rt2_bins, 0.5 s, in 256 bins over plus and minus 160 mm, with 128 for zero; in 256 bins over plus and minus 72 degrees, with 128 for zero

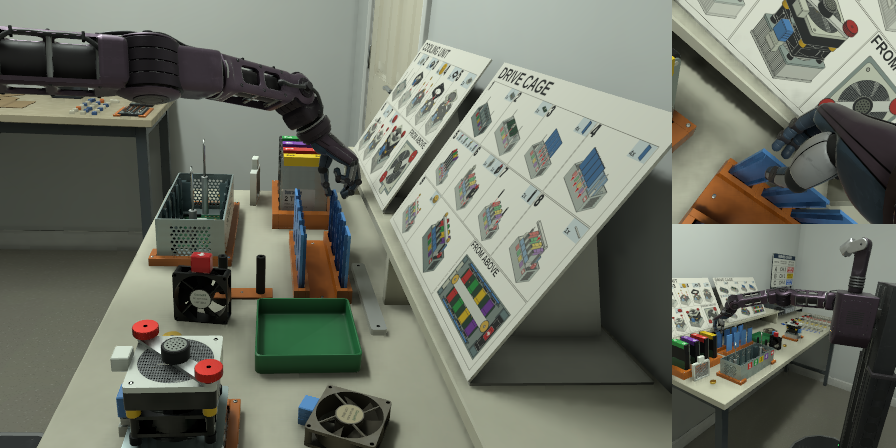R 718 -137 120, -3 1 -100, 94 -35 -3, 17, tips 13 25 105, 20 54 105, 5 54 105, -9 34 56, -18 33 50. Base. Camera 244 -1042 458, 43 82 -37, 89 -44 6

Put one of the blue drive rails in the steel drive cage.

0 128 128 122 128 128 128 255 128 134 128 128 121 128 128 122 128 128 128 128 128 128 128 128 128 128
